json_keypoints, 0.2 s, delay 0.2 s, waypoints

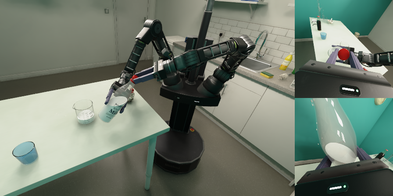R 607 -391 1040, 97 13 -18, 22 -76 61, 79. L 530 -298 1180, 16 -88 -45, -98 -21 6, 42. Camera 1156 -100 1516, -80 -18 -57, -26 96 6
{"right": {"points": [490.6, -406.6, 1061.3, 596.7, -352.9, 1009.4, 618.2, -428.2, 1069.7]}, "left": {"points": [510.8, -192.3, 1234.1, 499.9, -304.3, 1182.2, 560.5, -291.4, 1178.7]}}

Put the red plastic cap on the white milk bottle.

{"right": {"points": [490.7, -406.9, 1062.5, 597.7, -356.6, 1013.0, 617.4, -425.1, 1068.2]}, "left": {"points": [493.4, -204.2, 1237.6, 497.0, -312.6, 1180.0, 547.5, -298.5, 1180.5]}}
